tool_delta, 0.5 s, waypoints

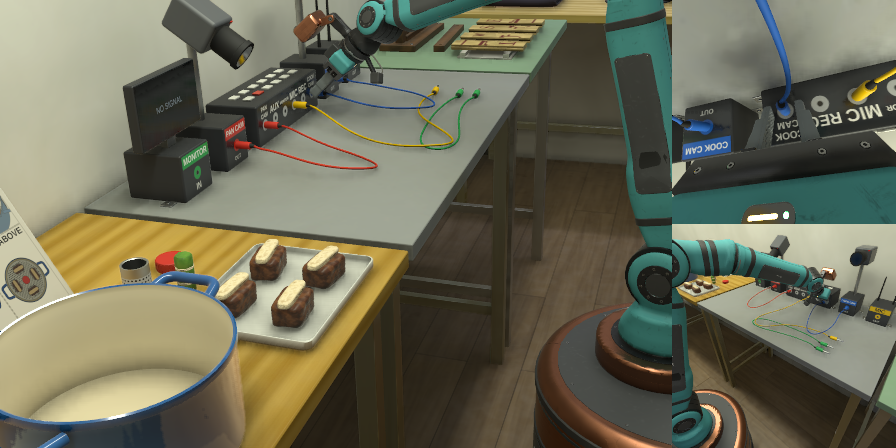R -71 528 1950, -66 71 26, -37 0 -93, 30. Camera 1439, -2 41 91, 100 6 0

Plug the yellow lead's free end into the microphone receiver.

R540472423526500526500
